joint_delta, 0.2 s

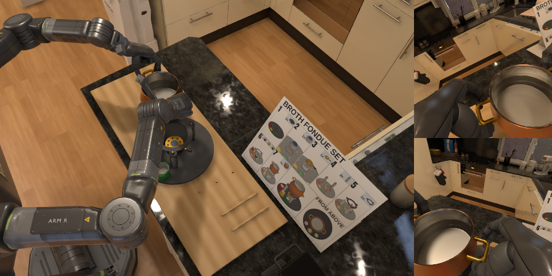R joints 91 36 -90 89 70 -49 71, 592 -60 201, 0 47 -88, 100 0 1, 34, tips 15 20 124, 24 75 126, 6 64 124, -10 42 56, -22 42 51. L joints 82 36 -73 89 61 -69 59, 592 115 205, 0 -26 -97, -100 -1 0, 37, tips 15 -20 124, 24 -75 125, 6 -68 125, -10 -42 56, -22 -42 51. Torso joints 388. Base. Camera 312 -687 1074, 30 45 -84, 84 -54 0

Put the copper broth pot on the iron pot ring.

R509570508538543496450485t501512498i499488498m500499500r500500500l501499500 L513452498512480466553485t501487498i499509498m500503500r500500500l501501500 B500500500
